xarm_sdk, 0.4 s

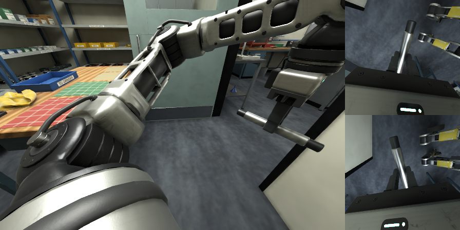R 398 -115 967, 0 0 -100, -100 0 0, 21. L 398 105 967, 1 0 -100, -100 0 -1, 21. Base. Head 54 34. Camera 92 72 1133, 48 67 -56, 81 -58 0
right.set_servo_cartesian([397.7, -114.9, 966.9, -180.0, 0.2, -90.2])
right.set_gripper_position(159)
left.set_servo_cartesian([398.5, 105.0, 967.1, -179.7, 0.1, -90.1])
left.set_gripper_position(159)
base.move(0.0, 0.0, 0.0)
head.move(54.4, 34.3)

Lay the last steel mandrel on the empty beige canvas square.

right.set_servo_cartesian([397.8, -114.1, 967.7, -179.9, 0.2, -90.3])
right.set_gripper_position(82)
left.set_servo_cartesian([398.3, 104.7, 968.2, -179.7, 0.1, -90.1])
left.set_gripper_position(90)
base.move(119.5, 13.1, 13.1)
